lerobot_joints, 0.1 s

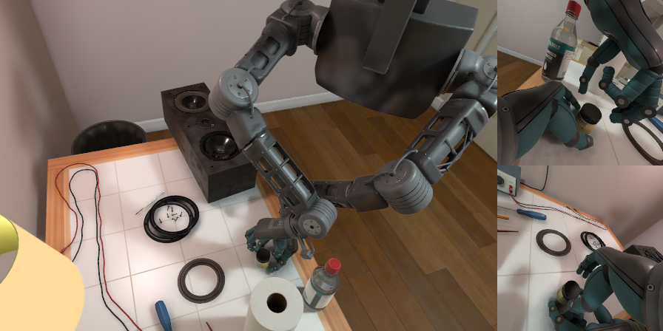R joints 81 7 -118 83 -108 96 -18, 474 -64 75, -1 0 -100, 19 -98 0, 54, tips 15 12 125, 24 81 125, 6 81 125, -10 40 66. L joints 64 -9 -136 78 -164 94 30, 467 -58 14, 75 -38 -54, -46 -89 -1, 39, tips 15 -10 125, 15 -85 125, 6 -44 74, -10 -40 66. Torso joints 466. Base. Camera 948 75 937, -62 -29 -73, -49 87 8
{"right_j1.pos": 81.2, "right_j2.pos": 6.7, "right_j3.pos": -117.8, "right_j4.pos": 83.0, "right_j5.pos": -108.0, "right_j6.pos": 95.7, "right_j7.pos": -18.3, "right_grip.pos": 56, "right_thumb_x.pos": 15.3, "right_thumb_y.pos": 12.3, "right_thumb_z.pos": 124.6, "right_index_x.pos": 23.9, "right_index_y.pos": 81.0, "right_index_z.pos": 125.3, "right_middle_x.pos": 6.3, "right_middle_y.pos": 81.1, "right_middle_z.pos": 125.1, "right_ring_x.pos": -10.1, "right_ring_y.pos": 40.2, "right_ring_z.pos": 66.1, "left_j1.pos": 64.3, "left_j2.pos": -9.3, "left_j3.pos": -136.0, "left_j4.pos": 78.4, "left_j5.pos": -163.6, "left_j6.pos": 94.4, "left_j7.pos": 29.8, "left_grip.pos": 41, "left_thumb_x.pos": 15.4, "left_thumb_y.pos": -9.8, "left_thumb_z.pos": 124.7, "left_index_x.pos": 15.4, "left_index_y.pos": -84.5, "left_index_z.pos": 125.4, "left_middle_x.pos": 5.9, "left_middle_y.pos": -43.9, "left_middle_z.pos": 74.4, "left_ring_x.pos": -10.3, "left_ring_y.pos": -40.0, "left_ring_z.pos": 65.8, "t1.pos": 466.0, "forward.pos": 0.0, "left.pos": 0.0, "turn_left.pos": 0.0}

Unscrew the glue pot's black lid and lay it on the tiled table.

{"right_j1.pos": 81.1, "right_j2.pos": 6.6, "right_j3.pos": -117.9, "right_j4.pos": 82.8, "right_j5.pos": -108.1, "right_j6.pos": 95.5, "right_j7.pos": -18.3, "right_grip.pos": 56, "right_thumb_x.pos": 15.4, "right_thumb_y.pos": 12.0, "right_thumb_z.pos": 124.6, "right_index_x.pos": 24.2, "right_index_y.pos": 81.2, "right_index_z.pos": 125.3, "right_middle_x.pos": 6.2, "right_middle_y.pos": 81.0, "right_middle_z.pos": 125.2, "right_ring_x.pos": -10.1, "right_ring_y.pos": 40.2, "right_ring_z.pos": 66.4, "left_j1.pos": 64.1, "left_j2.pos": -9.6, "left_j3.pos": -135.9, "left_j4.pos": 76.9, "left_j5.pos": -163.7, "left_j6.pos": 93.0, "left_j7.pos": 29.6, "left_grip.pos": 41, "left_thumb_x.pos": 15.4, "left_thumb_y.pos": -9.8, "left_thumb_z.pos": 124.7, "left_index_x.pos": 15.4, "left_index_y.pos": -84.8, "left_index_z.pos": 125.4, "left_middle_x.pos": 6.0, "left_middle_y.pos": -43.5, "left_middle_z.pos": 74.5, "left_ring_x.pos": -9.8, "left_ring_y.pos": -39.8, "left_ring_z.pos": 65.8, "t1.pos": 465.5, "forward.pos": 0.1, "left.pos": 0.0, "turn_left.pos": 0.0}
